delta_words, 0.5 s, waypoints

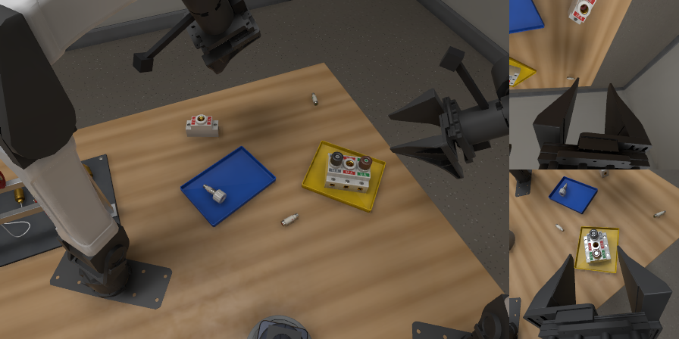R 238 450 386, -74 66 14, 17 -2 99, 70. L -78 413 526, 23 88 41, -43 -29 86, 46. Camera 1400, 0 83 56, 100 0 0

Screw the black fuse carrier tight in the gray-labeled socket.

done
